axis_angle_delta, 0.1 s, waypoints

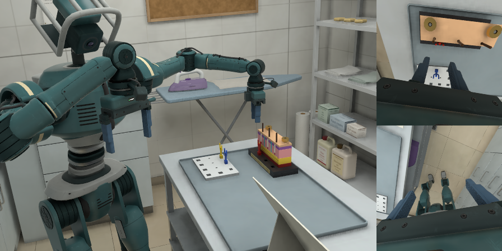R 396 -128 1229, 0 0 -100, 0 -100 0, 110. L 293 622 1050, 0 -1 -100, 74 -67 0, 42. Base. Camera 1110 -698 1573, -63 70 -33, 75 65 -6

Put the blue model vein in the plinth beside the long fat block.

right position: 0.0 0.0 -0.1
left position: -0.8 -1.2 -0.1; rotation: 0.01 0.00 -1.00 24.5; gripper: 4.6
base: 0.0 0.0 0.0
